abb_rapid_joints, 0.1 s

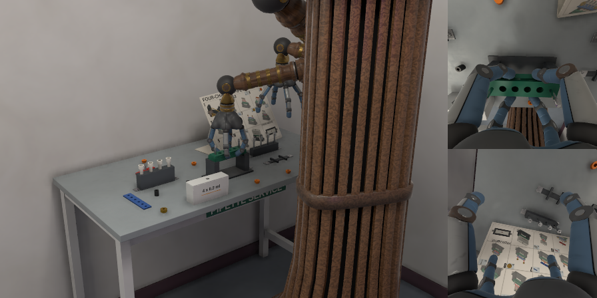R joints 22 44 -73 87 42 -99 -37, 665 -11 202, 0 0 -100, 0 100 0, 195, tips 0 -110 179, 109 0 179, 0 109 179, -109 0 179. L joints -62 58 128 118 -44 -78 87, 424 302 102, -2 0 -100, 94 -34 -2, 61, tips 0 41 177, 38 5 177, -4 -39 177, -40 -5 177. Torso joints 588. Base. Camera -1631 800 909, 91 -21 -35, -23 -97 -1
T_ROB_R: MoveAbsJ [22.2,44.2,-73.5,86.6,42.5,-98.9,-36.6], vmax, fine, tool0;
T_ROB_R: g_MoveTo 195.4;
T_ROB_R: Set_thumb [0.0,-109.6,178.9];
T_ROB_R: Set_index [109.4,0.0,179.0];
T_ROB_R: Set_middle [0.0,109.4,179.0];
T_ROB_R: Set_ring [-109.4,0.0,179.0];
T_ROB_L: MoveAbsJ [-62.1,57.9,128.4,117.8,-43.6,-77.7,87.5], vmax, fine, tool0;
T_ROB_L: g_MoveTo 60.8;
T_ROB_L: Set_thumb [0.0,41.1,177.0];
T_ROB_L: Set_index [38.1,4.5,177.1];
T_ROB_L: Set_middle [-4.1,-39.2,177.4];
T_ROB_L: Set_ring [-39.8,-4.9,177.2];
Set_torso [588.2];
Set_base [0.0,0.0,0.0];

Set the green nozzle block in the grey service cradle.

T_ROB_R: MoveAbsJ [22.2,44.2,-73.5,86.4,42.4,-98.7,-36.6], vmax, fine, tool0;
T_ROB_L: MoveAbsJ [-62.6,57.2,128.6,117.2,-43.1,-77.6,88.2], vmax, fine, tool0;
T_ROB_L: g_MoveTo 45.7;
T_ROB_L: Set_thumb [-1.0,24.3,169.8];
T_ROB_L: Set_index [15.8,-14.6,165.3];
T_ROB_L: Set_middle [15.2,-16.0,166.1];
T_ROB_L: Set_ring [-15.8,15.1,165.2];
Set_torso [589.6];
Set_base [0.0,-0.1,0.0];
